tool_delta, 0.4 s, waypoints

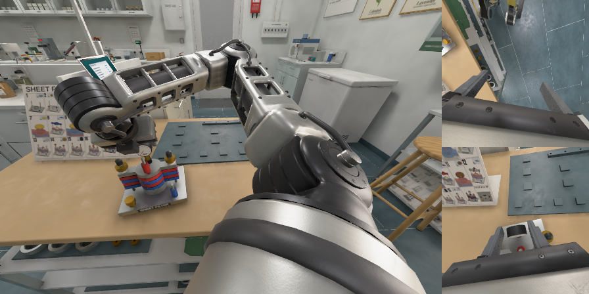R -219 234 337, -17 76 63, 96 0 27, 51. L -429 38 -113, 0 100 0, -47 0 -88, 110. Base. Head -62 36. Camera 1209, 0 59 81, 100 0 0

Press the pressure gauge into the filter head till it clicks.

R509469433500500500500 L500500500 B500500500
